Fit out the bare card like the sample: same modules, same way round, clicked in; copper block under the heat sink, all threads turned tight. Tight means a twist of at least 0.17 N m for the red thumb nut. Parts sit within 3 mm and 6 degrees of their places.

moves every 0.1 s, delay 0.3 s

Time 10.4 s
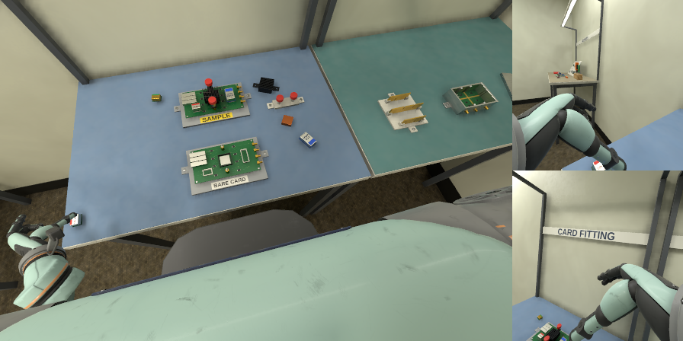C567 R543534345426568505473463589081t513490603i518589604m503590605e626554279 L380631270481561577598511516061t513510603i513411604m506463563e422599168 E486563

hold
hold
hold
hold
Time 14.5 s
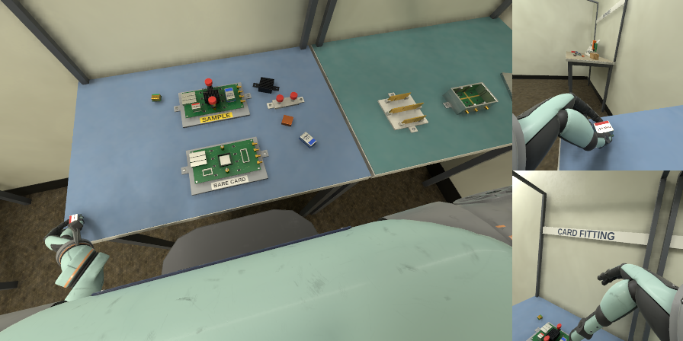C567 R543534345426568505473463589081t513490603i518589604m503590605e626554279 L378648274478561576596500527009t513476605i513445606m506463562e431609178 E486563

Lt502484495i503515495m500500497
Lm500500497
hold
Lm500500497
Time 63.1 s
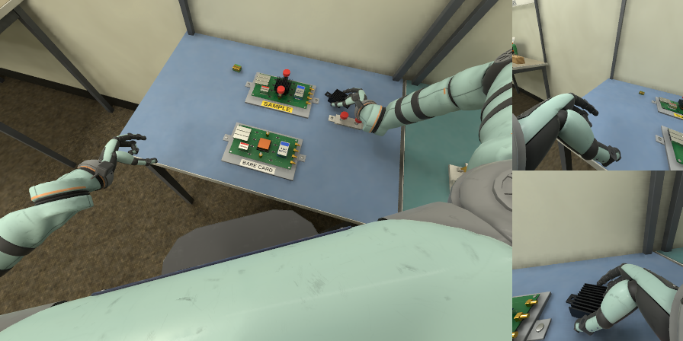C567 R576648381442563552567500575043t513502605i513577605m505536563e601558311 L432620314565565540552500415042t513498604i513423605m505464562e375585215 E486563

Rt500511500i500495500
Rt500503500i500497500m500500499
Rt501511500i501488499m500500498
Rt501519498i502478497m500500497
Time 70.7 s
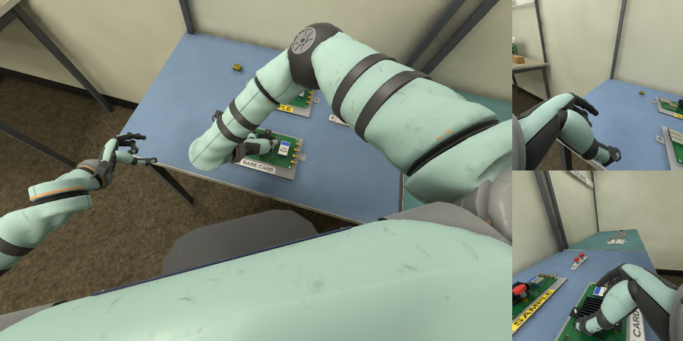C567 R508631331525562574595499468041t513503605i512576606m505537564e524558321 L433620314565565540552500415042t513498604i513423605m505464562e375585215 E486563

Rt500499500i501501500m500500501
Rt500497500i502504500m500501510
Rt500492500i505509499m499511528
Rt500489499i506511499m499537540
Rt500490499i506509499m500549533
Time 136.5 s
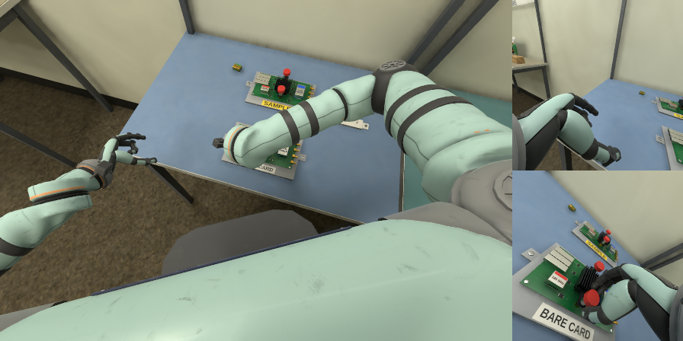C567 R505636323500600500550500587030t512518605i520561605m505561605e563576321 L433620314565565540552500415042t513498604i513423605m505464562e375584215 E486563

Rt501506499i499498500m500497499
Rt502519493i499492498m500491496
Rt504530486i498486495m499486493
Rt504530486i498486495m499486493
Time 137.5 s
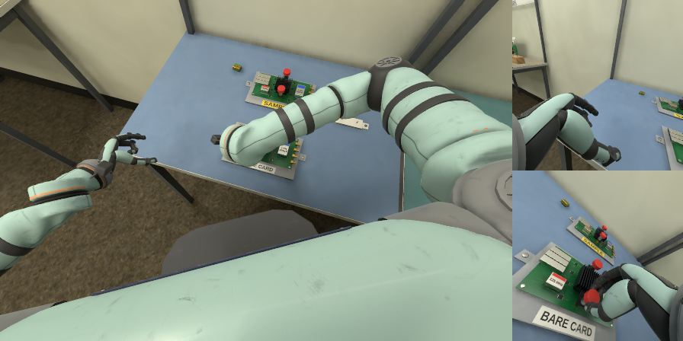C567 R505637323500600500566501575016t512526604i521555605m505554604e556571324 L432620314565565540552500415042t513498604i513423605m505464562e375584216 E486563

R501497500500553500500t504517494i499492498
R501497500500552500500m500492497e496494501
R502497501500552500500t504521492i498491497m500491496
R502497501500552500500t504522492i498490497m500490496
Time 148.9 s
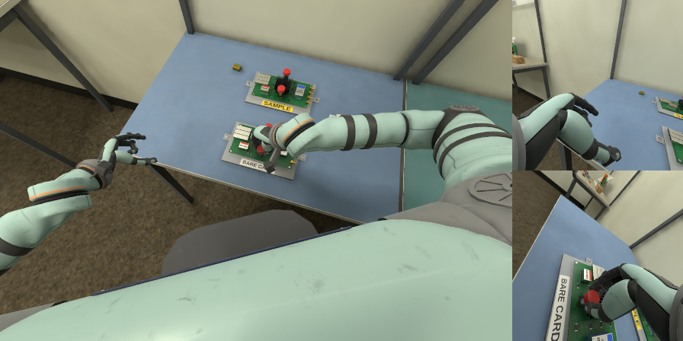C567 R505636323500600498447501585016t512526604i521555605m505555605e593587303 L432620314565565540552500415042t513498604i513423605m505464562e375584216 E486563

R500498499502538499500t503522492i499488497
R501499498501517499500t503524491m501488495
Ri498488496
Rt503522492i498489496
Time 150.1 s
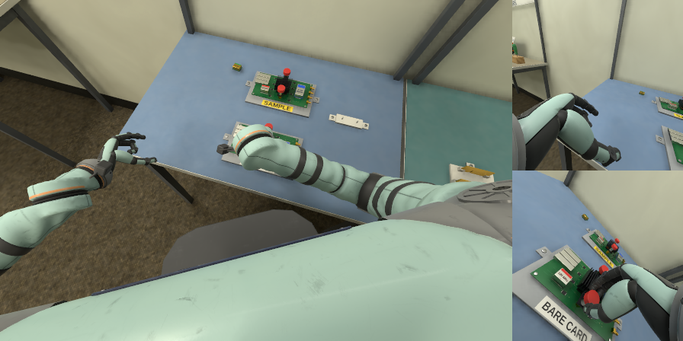C567 R505636323499600499527501596020t513524604i521557606m505557606e571611287 L433619314565565540552500415042t513498604i513423605m505464562e375584216 E486563

R502498499499445500500t500495500
R502497499500445501500m500502500
R501498499500445501500e523446519
R501498500500444500500
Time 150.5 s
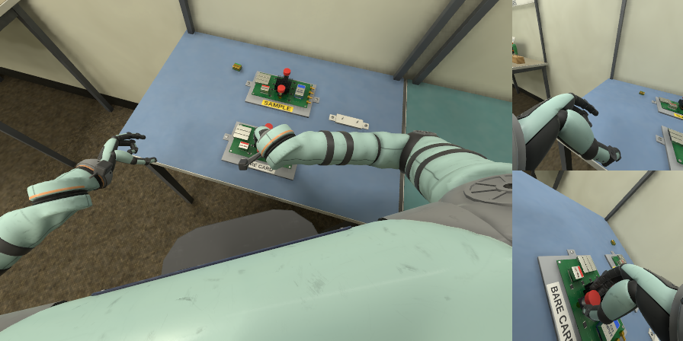C567 R505637323501600499462501592028t513520604i521560606m505560606e591588303 L432619314565565540552500415042t513498604i513423605m505464562e375584215 E486563

R501498500499444500500
R500497501499450501500
R500496504500458501500
R500497503500461500500e483490512
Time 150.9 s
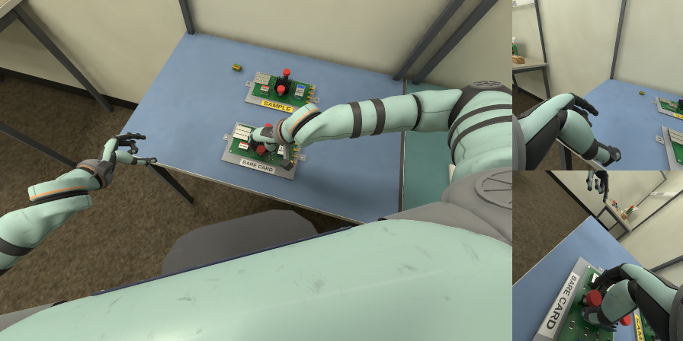C567 R506637323502600500410502543031t512518604i521561605m505561606e597571310 L432620314565565540552500415042t513498604i513423605m505464562e375585216 E486563

R499498500500457500500
R500498498499450501500
R500497498499446501500
R499498498499445500500
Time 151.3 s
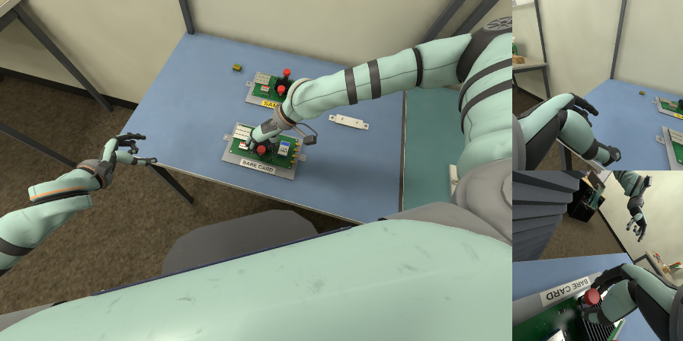C567 R506637324502600500405502469031t512518604i521561605m505561606e588558319 L433620314565565540552500415042t513498604i513423605m505464562e375584215 E486563

R498499499500445500500
R499499499500446500500
R500499499500446499500e454497508
R500498499501445499500
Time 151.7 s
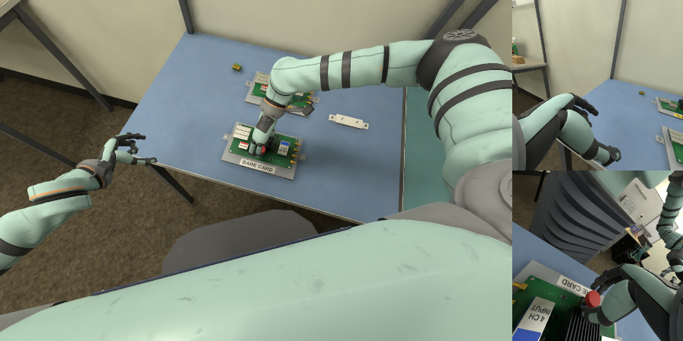C567 R506636323500600500447500415031t512517604i521561605m505561606e577563323 L432619314565565540552500415042t513498604i513423605m505464562e375584215 E486563

R500498499501445499500
R500499499501445499500
R501499499502446500500
R501499499502446500500e479496499
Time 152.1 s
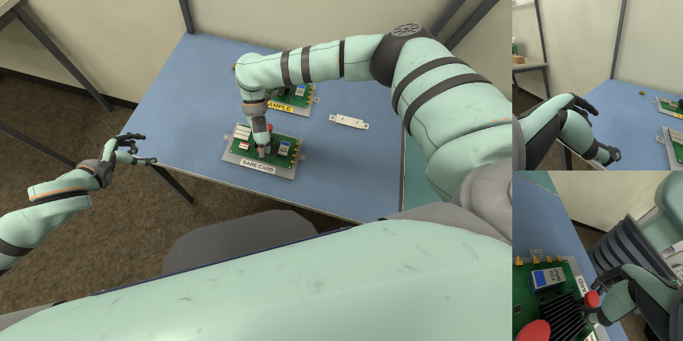C567 R505636323499600499537500407031t512517604i521561605m505561606e555563326 L433620314565565540552500415042t513498604i513423605m505464562e375584215 E486563

R501499499501446499500
R501499499501446499500
R501499499501446500500
R501499498500446500500
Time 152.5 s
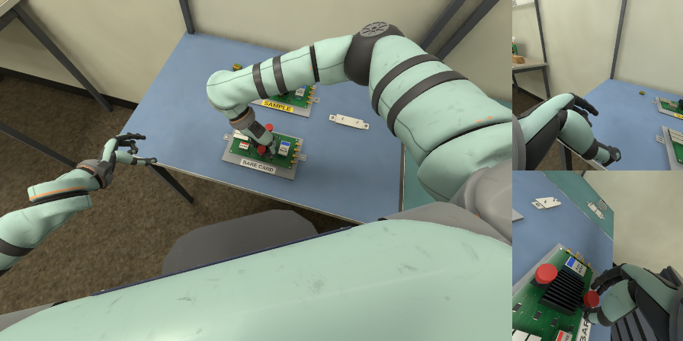C567 R505636323499600500589501455031t512517604i521561605m505561606e548562326 L433620314565565540552500415042t513498604i513423605m505464562e375584215 E486563

R502499498500447500500
R501499499500447501500
R501499499501463500500
R502499499501485500500
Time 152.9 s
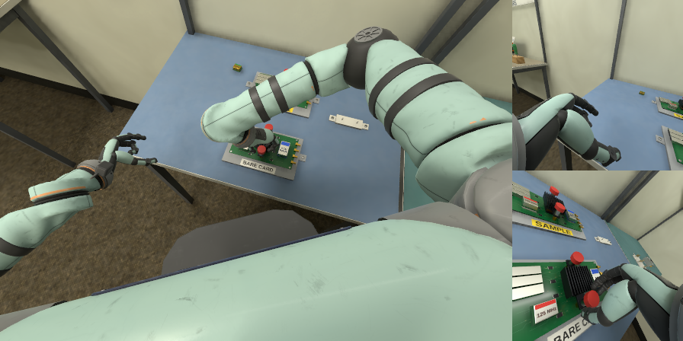C567 R505637323500600500589500545031t512517604i521561605m505561606e552566325 L433620314565565540552500415042t513498604i513423605m505464562e375585215 E486563

hold
hold
hold
hold
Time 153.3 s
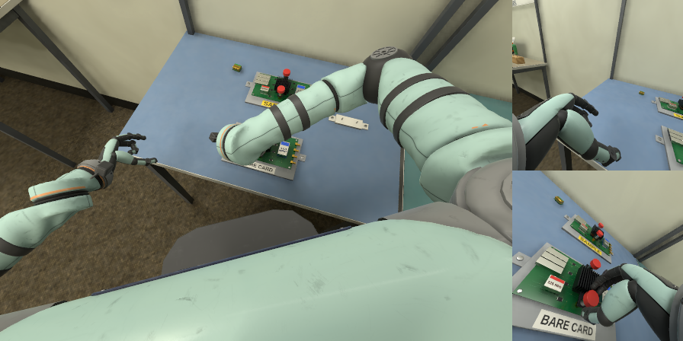C567 R505637323500600500561500579031t512517604i521561605m505561606e558571324 L432620314565565540552500415042t513498604i513423605m505464562e375585215 E486563

R501498499t500504501i499495500m500495500
Rt500505501i499494500m500494500
Rt500505500i500494500m500494500
Rt500504500i500497500m500497500
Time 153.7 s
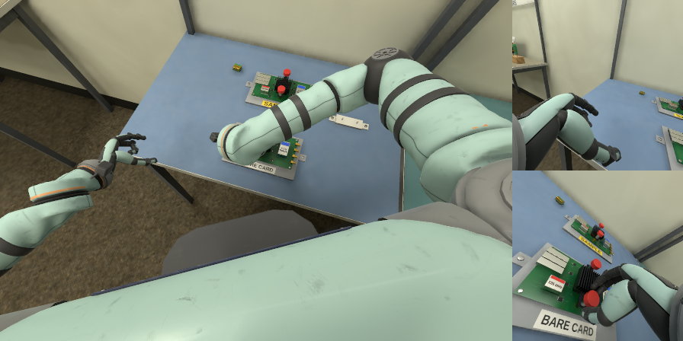C567 R505637323500600500561500579030t512518604i520560606m505561606e558571324 L433620314565565540552500415042t513498604i513423605m505464562e375585215 E486563

Rt501510497i499495498m500495498
R501499499t502521492i498489496m500490495
Rt504531485i498484494m499484492
Rt504531485i498484494
R501498499500504500500i498483494m500484493
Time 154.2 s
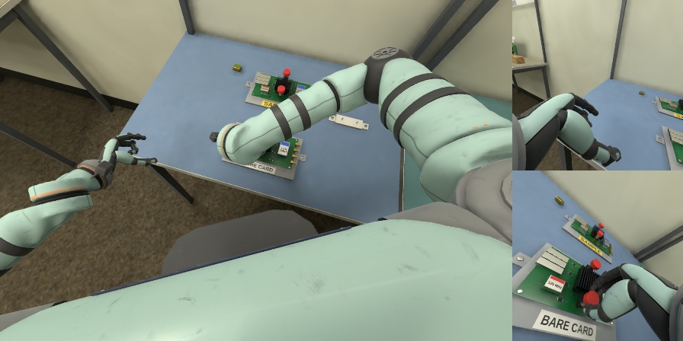C567 R505637323500600500562500579019t513524604i520555605m505555605e558571323 L432620314565565540552500415042t513498604i513423605m505464562e375585215 E486563

R501498500500516500500t503530486
R501499500500530500500t503529487
R501499500500543500500t503528488i496485495m499486494
R501499500500551500500t504523491i497488496m498488495
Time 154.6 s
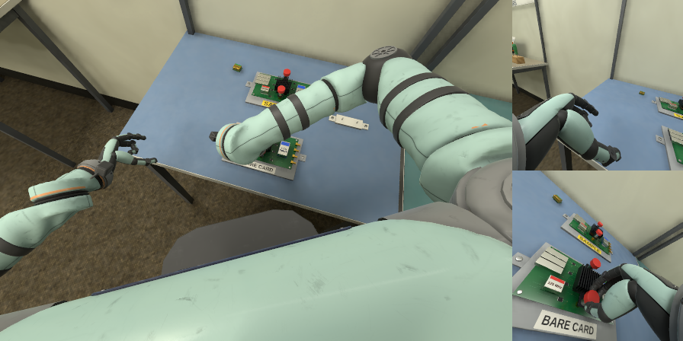C567 R505637323500600500566500575016t513526604i521554605m505555605e557570324 L433620314565565540552500415042t513498604i513423605m505464562e375585215 E486563

R501499500500553500500t504518494i497492497m498491496
R501499500500554501500t504512496i498494498m499493497
R501499500501554501500t504510497i498495498m500495498e502498501
R502499500500553500500t503512496i499493498m500493497
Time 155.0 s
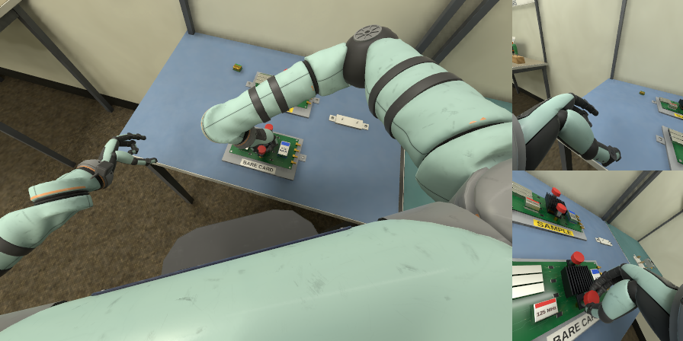C567 R505637323500600500600500508017t511525604i521554605m506555605e547562326 L433620314565565540552500415042t513498604i513423605m505464562e376585215 E486563

R502499500500553500500t504520493i498489497m499490496
R501499500500553500500t505531486i498484494m499485493
R502498500500553501500t505531485
R502499500500553501500t505531485i497483493m500484493
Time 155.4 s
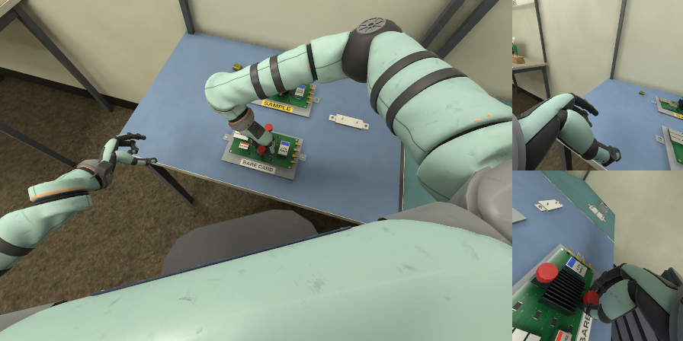C567 R505637323500600500580500439018t512524604i520554605m506555605e548561326 L433620314565565540552500415042t513498604i513423605m505464562e375584215 E486563

R502499499500553500500i496483494
R502499499501553500500t505530486i496484494m499484493
R503499499501553500500t505528488i497485495m498486494e544498492
R503499499501553501500t504525490i498487496m498487495
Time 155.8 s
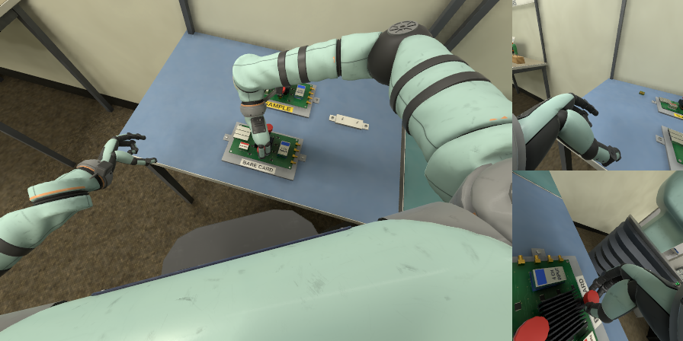C567 R505637323500600500510500400016t513526604i521554605m506555605e560562326 L433620314565565540552500415042t513498604i513423605m505464562e375584215 E486563

R502499499501553501500t504521493i498489497m499490496
R502499499500551500500t503517494i498490497m500491497e533489490
R502500499501545500500t503514495i498492497m500493497
R502500499501540500500t502511497i499493498m501494498
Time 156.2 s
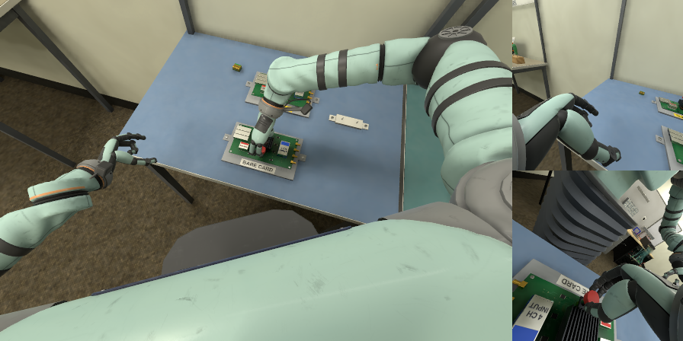C567 R505637324501600500426501433017t513525604i521555605m505554605e582561321 L432620314565565540552500415042t513498604i513423605m505464562e375584215 E486563

R502500498500537500500t501512496i499491497m500493497e513492495
R501499496500536501500t502519493i498486496m500489496e520519485
R501499496501536501500t503528488i497483494m499485494e524540476
R501500497502540500500t505531486i497483494m500485493
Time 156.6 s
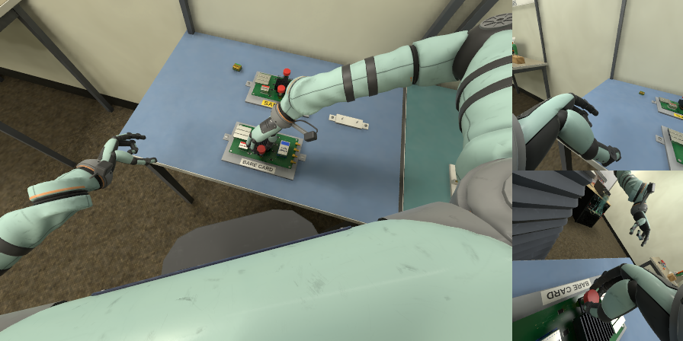C567 R506637324501600499401501484018t514525604i520556605m505555605e589555320 L433620314565565540552500415042t513498604i513423605m505464562e375584216 E486563

R501500498502547499500m500484493
R501499498502553500500t505529487i497484494m500485493
R500499498502554500500t504526489i497486495m499487494
R500499499501554500500t504521492i498488496m499489495
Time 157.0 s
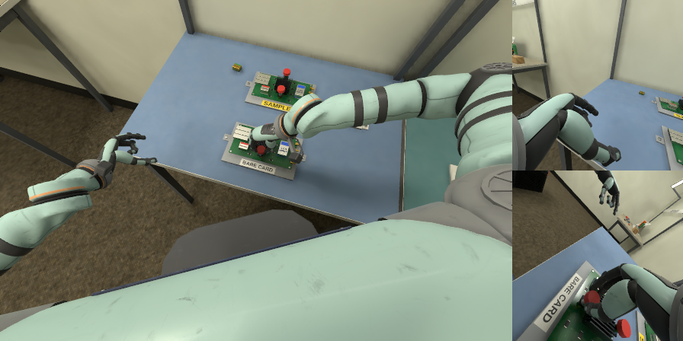C567 R505637323501600498410501543016t512526604i520554605m505554605e596568311 L432620314565565540552500415042t513498604i513423605m505464562e375584215 E486563

R500499499501554500500t503517494i498490497m500491496
R500499499502554499500t503515495i499491497m500493497
R498498499502553499500t502513496i498492498
R499498499502541499500e441550441
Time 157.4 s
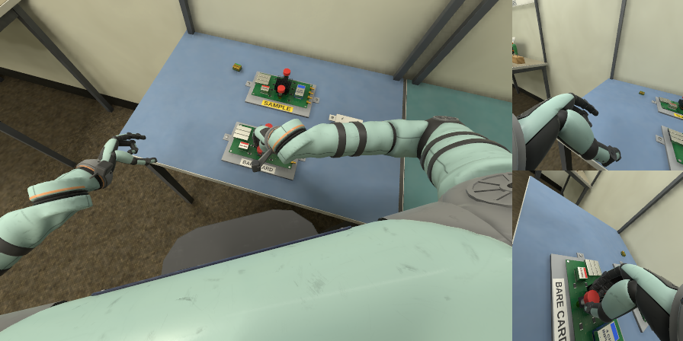C567 R505637323499600498480502598017t513525604i520555605m505554605e586596300 L432620314565565540552500415042t513498604i513423605m505464562e375584216 E486563

R501499499501520499500t503518494i498490497m500491497
Rt504522492i498488496m500489496
R501498499t505526490i498485495m500487495
R501498499501500499500t505527488i498485494m500486494
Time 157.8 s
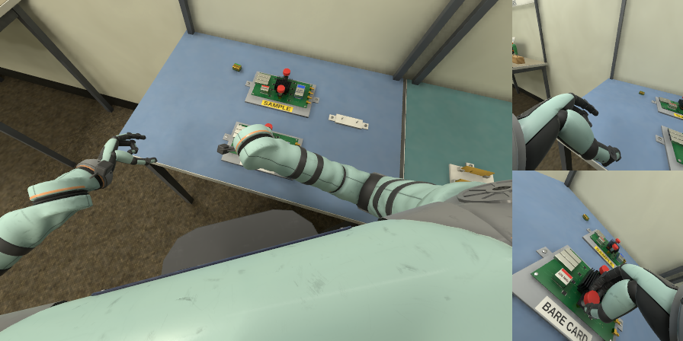C567 R505637323499600499536501593017t512525604i520555605m505555605e567614283 L432620314565565540552500415042t513498604i513423605m505464562e375584216 E486563

hold
Rt504524490i497486495m499487494
R500498499500499500500t502513496i498493498m499493497
R500499499500497500500t500499500i500500501m500499500
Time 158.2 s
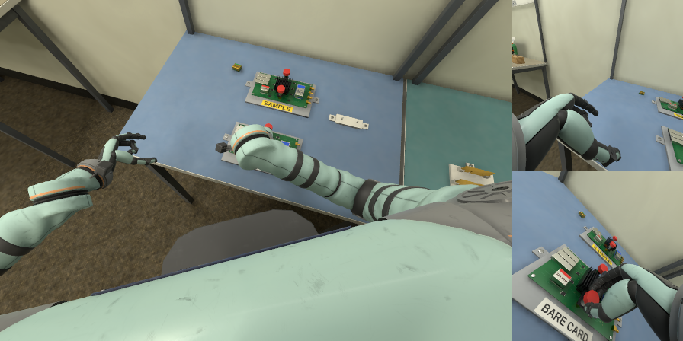C567 R505637323500600500538501593017t513525604i521554605m506555605e564616279 L432620314565565540552500415042t513498604i513423605m505464562e375584216 E486563

R501499499500491500500t500499500i500501500m500501500
R501499499500483500500t500498500i500501500m501502500
R501499500500472500500t500498500i500501499m500502500e539468540
R501499500500460500500t500497500i500502500m500502500
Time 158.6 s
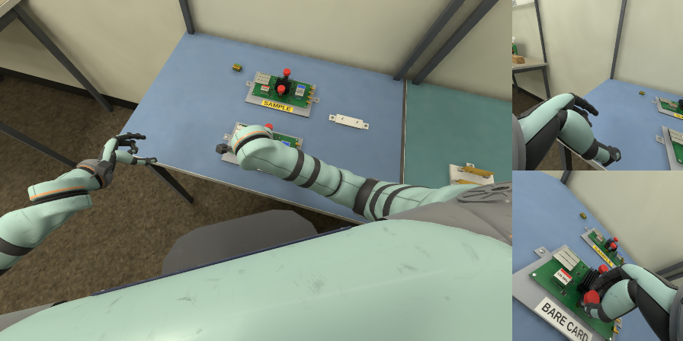C567 R505637323500600500534500594019t512524604i521556606m505556605e565615280 L432620314565565540552500415042t513498604i513423605m505464562e375584216 E486563

R502498500499451500500t500495500i500504500m500504500
R503498500499448501500t500495500
R502498499499448501500m500502500e536445523
R501498499499448501500
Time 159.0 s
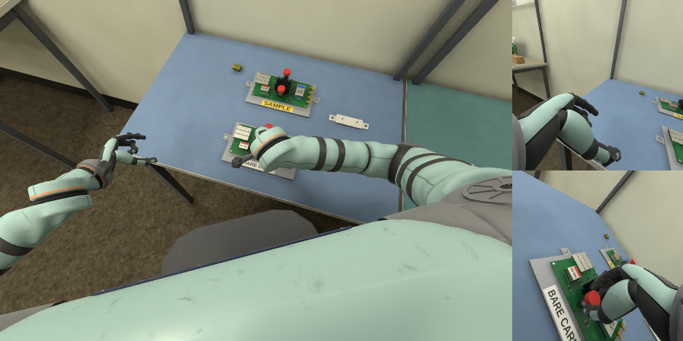C567 R505637323501600500486500599024t512522604i521558605m505558606e581602295 L432620314565565540552500415042t513498604i513423605m505464562e375584215 E486563

R501498500499448501500
R501498500499447501500i499500500m500501500
R500497500499450501500
R500497502499457501500e476450529
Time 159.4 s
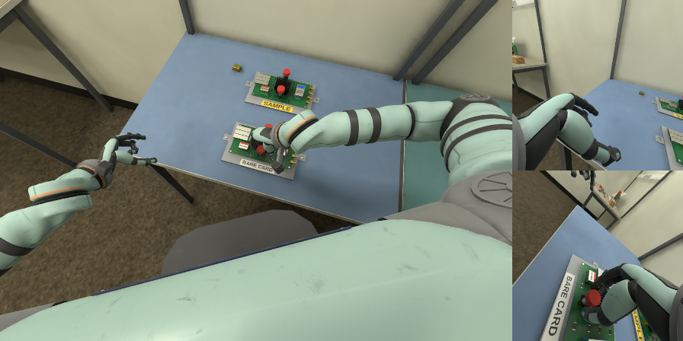C567 R505637323501600500419501559030t512518604i521561605m505560605e596579306 L432620314565565540552500415042t513498604i513423605m505464562e375585216 E486563

R500498503500461500500
R500498503501458500500e481496511
R499497500499452500500
R499497498499448501500
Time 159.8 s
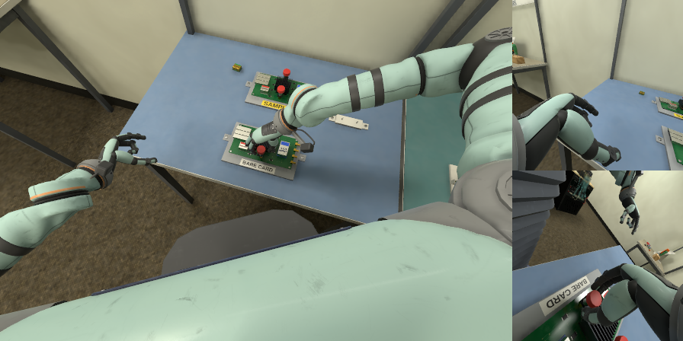C567 R506637323501600500401501485031t512517604i520561605m505561605e590555319 L432620314565565540552500415042t513498604i513423605m505464562e375585215 E486563

R499498498499447501500
R499498499499448500500
R499498499500448499500
R499499499501448499500e455499509
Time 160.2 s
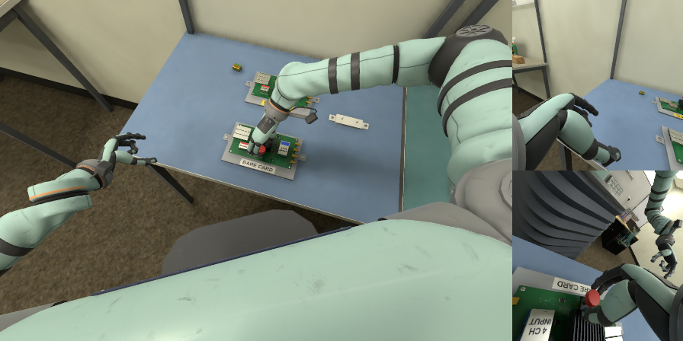C567 R506637323500600500438500421031t512517604i520561605m505561605e579561322 L432620314565565540552500415042t513498604i513423605m505464562e375584215 E486563

R500499499501449499500
R500498499500466499500
R500498499500486499500
hold
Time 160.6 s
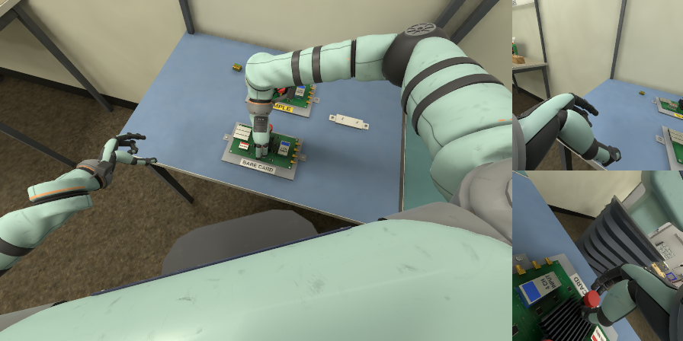C567 R505637323500600500502500400031t512517604i520561605m505561605e566562325 L433620314565565540552500415042t513498604i513423605m505464562e375584215 E486563

R502499500501500500500
hold
Rt500501500i500498500m500498500
R501499499t500507500i500495500m500495500
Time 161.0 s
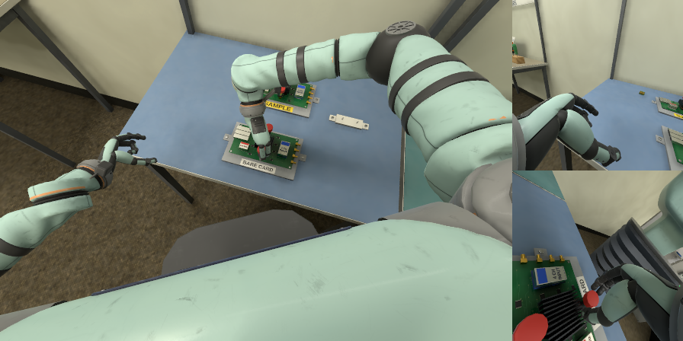C567 R505637323500600500523500403031t512517604i520561605m505561605e559562326 L433620314565565540552500415042t513498604i513423605m505464562e375584215 E486563

Rt500510500i500495500
Ri500494500m500495500
Rt500503500i500494500m500495500
Ri500497499m500498499
Rt502515495i499492497m500493497
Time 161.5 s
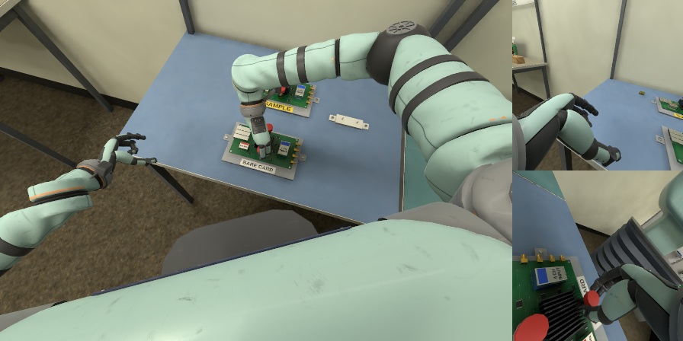C567 R505637323500600500523500403021t512523604i520557606m505557605e559562326 L433620314565565540552500415042t513498604i513423605m505464562e375584215 E486563

Rt504528488i498486495m499488494
Rt505533484i498484494m499485493
R501499499500511500500t504531485i498484494
R502499499500525500500t504531485i497482494m500484493
R502499499500538500500e529500497
R502499498500548500500t505531485
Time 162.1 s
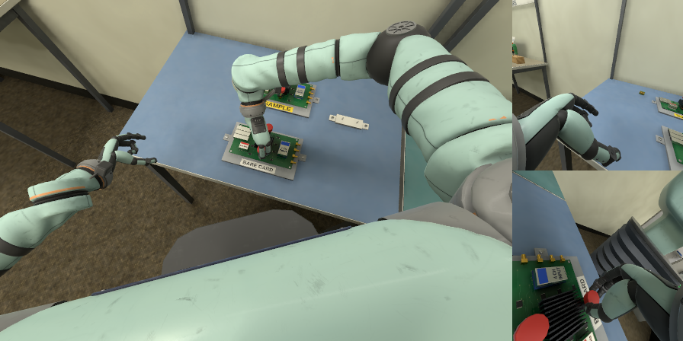C567 R505637323500600500521500402016t512526604i521555605m504555605e560562326 L433620314565565540552500415042t513498604i513423605m505464562e375584215 E486563

R502499498501552500500
R502499499501553500500e541495489
R502499499500554501500
R502500499500553501500
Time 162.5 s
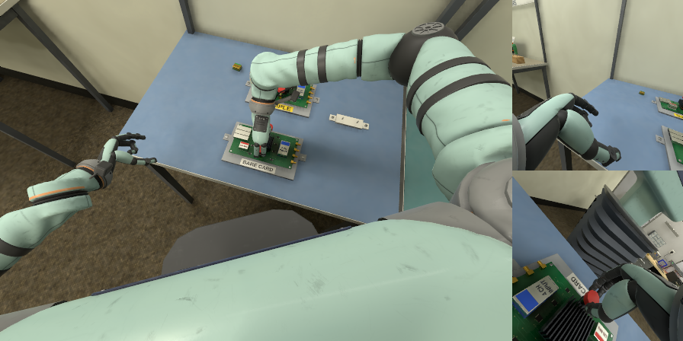C567 R505636323501600500460500408016t511526604i521554606m505555605e576562323 L433619314565565540552500415042t513498604i513423605m505464562e375584215 E486563

R502500499500548500500
R502500499500541500500t507531485i497483493
R501500497499537500500e515506491
R500500496499541500500e525541476
